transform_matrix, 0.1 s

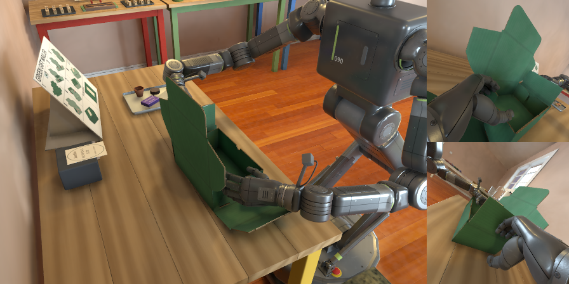R 526 -205 872, 11 55 -83, 16 81 56, 57, tips 15 11 124, 21 82 125, 4 83 125, -12 83 122, -28 86 109. L 498 83 861, -2 -93 -36, -97 11 -23, 59, tips 29 -13 125, 21 -87 125, 8 -88 125, -12 -89 122, -27 -90 109. Base. Camera 855 657 1463, -35 -73 -59, -90 44 -1
right matrix: -0.980 0.163 0.111 0.526 0.198 0.813 0.548 -0.205 -0.001 0.559 -0.829 0.872; gripper: 0.057; thumb: 0.015 0.011 0.124; index: 0.021 0.082 0.125; middle: 0.004 0.083 0.125; ring: -0.012 0.083 0.122; little: -0.028 0.086 0.109
left matrix: -0.253 -0.967 -0.017 0.498 -0.343 0.106 -0.933 0.083 0.905 -0.230 -0.358 0.861; gripper: 0.059; thumb: 0.029 -0.013 0.125; index: 0.021 -0.087 0.125; middle: 0.008 -0.088 0.125; ring: -0.012 -0.089 0.122; little: -0.027 -0.090 0.109
base: 0.000 0.000 0.000

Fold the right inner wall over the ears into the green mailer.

right matrix: -0.998 0.053 0.042 0.529 0.068 0.784 0.617 -0.170 0.000 0.618 -0.786 0.876; index: 0.021 0.083 0.125; ring: -0.012 0.084 0.122
left matrix: -0.248 -0.969 -0.014 0.497 -0.355 0.105 -0.929 0.084 0.901 -0.225 -0.370 0.847; gripper: 0.066; thumb: 0.016 -0.006 0.125; index: 0.021 -0.088 0.125; middle: 0.004 -0.088 0.126; ring: -0.013 -0.089 0.121; little: -0.028 -0.091 0.109
